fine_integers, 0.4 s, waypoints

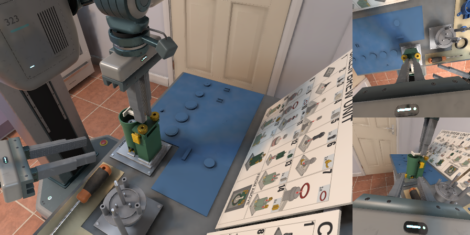R 435 -191 99, 39 86 -34, 91 -42 0, 46. L 526 -78 157, -3 1 -100, -1 -100 -1, 14. Camera 808 -386 538, -38 61 -70, 87 49 -4
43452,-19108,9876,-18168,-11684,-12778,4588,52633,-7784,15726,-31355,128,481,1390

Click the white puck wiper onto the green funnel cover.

43445,-19088,9864,-18172,-11685,-12786,4588,52577,-7714,14418,-31342,129,492,23
